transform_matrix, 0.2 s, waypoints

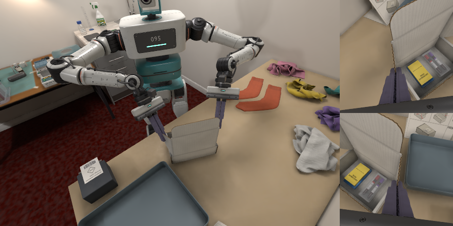R 555 -45 146, 55 29 -79, 48 -87 2, 2. L 544 199 147, 57 -24 -79, -40 -92 -2, 2. Base. Camera 935 -40 676, -70 6 -71, 17 98 -8
right matrix: 0.683 0.484 0.547 0.555 0.391 -0.875 0.286 -0.045 0.616 0.019 -0.787 0.146; gripper: 0.002
left matrix: 0.716 -0.402 0.572 0.544 -0.326 -0.916 -0.236 0.199 0.618 -0.018 -0.786 0.147; gripper: 0.002
base: 0.000 0.000 0.000

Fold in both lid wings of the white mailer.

right matrix: 0.729 0.232 0.644 0.545 0.185 -0.973 0.140 -0.031 0.659 0.017 -0.752 0.140; gripper: 0.000
left matrix: 0.742 -0.141 0.656 0.535 -0.119 -0.990 -0.079 0.185 0.660 -0.020 -0.751 0.141; gripper: 0.000
